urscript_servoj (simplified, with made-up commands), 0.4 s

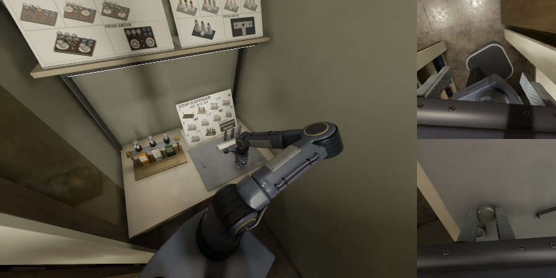R joints 110 47 63 115 -78 51 -57, 218 -506 34, 0 1 -100, 82 -58 -1, 26. L joints 6 -33 -12 112 -26 94 35, 168 385 390, 0 0 -100, 82 -57 0, 110. Torso joints 587. Base. Head -45 48. Camera 25 -57 779, 47 -47 -75, -71 -70 0
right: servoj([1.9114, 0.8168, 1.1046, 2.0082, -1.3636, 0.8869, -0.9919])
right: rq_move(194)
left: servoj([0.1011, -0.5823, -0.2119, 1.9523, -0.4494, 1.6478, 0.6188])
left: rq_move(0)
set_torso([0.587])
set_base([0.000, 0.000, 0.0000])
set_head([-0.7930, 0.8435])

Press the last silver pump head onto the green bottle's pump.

right: servoj([1.8783, 0.7405, 1.1581, 2.0269, -1.2723, 0.9184, -0.9007])
right: rq_move(253)
set_base([0.000, 0.000, -0.0001])
